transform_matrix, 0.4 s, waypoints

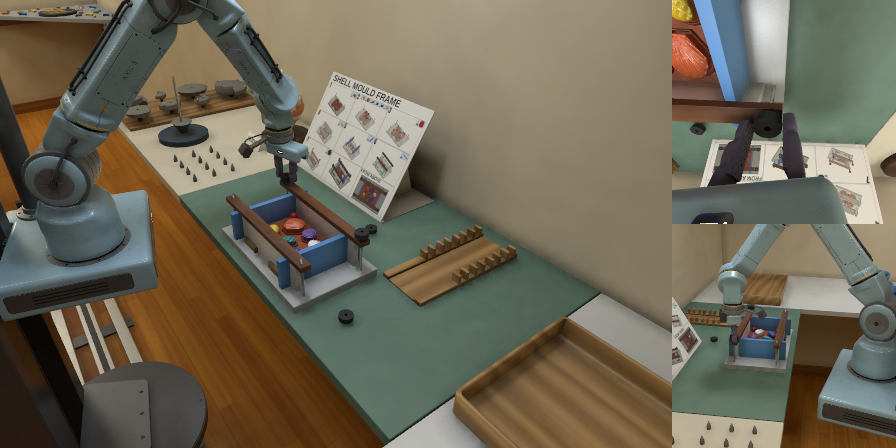R 508 77 121, 0 0 -100, -51 86 0, 35. Base. Camera 265 -961 657, 29 78 -55, 94 -35 0
matrix: -0.863 -0.506 -0.004 0.508 -0.506 0.863 -0.003 0.077 0.005 -0.001 -1.000 0.121; gripper: 0.035
base: 0.000 0.000 0.000

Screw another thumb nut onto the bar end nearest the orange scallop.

matrix: -0.138 -0.990 0.000 0.499 -0.990 0.138 -0.006 0.065 0.006 -0.001 -1.000 0.121
